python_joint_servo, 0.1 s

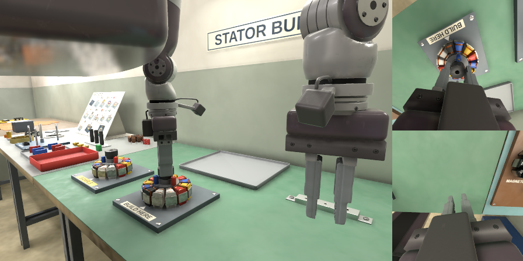R joints 18 43 32 118 -2 -13 -45, 295 -263 112, 0 1 -100, 48 -88 0, 19. L joints -35 18 78 90 -1 -7 -164, 229 71 85, 0 0 -100, 34 94 0, 36. Torso joints 861. Base. Camera 18 -406 259, 52 84 -17, 84 -53 -2
right.servo_j([0.311, 0.749, 0.561, 2.053, -0.029, -0.224, -0.779])
right.gripper.move(0.019)
left.servo_j([-0.607, 0.319, 1.368, 1.577, -0.018, -0.122, -2.868])
left.gripper.move(0.036)
torso.move(0.861)
base.move(0.000, 0.000, 0.000)

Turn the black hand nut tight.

right.servo_j([0.311, 0.748, 0.561, 2.054, -0.029, -0.225, -0.779])
left.servo_j([-0.615, 0.320, 1.364, 1.576, 0.038, -0.111, -2.915])
left.gripper.move(0.048)
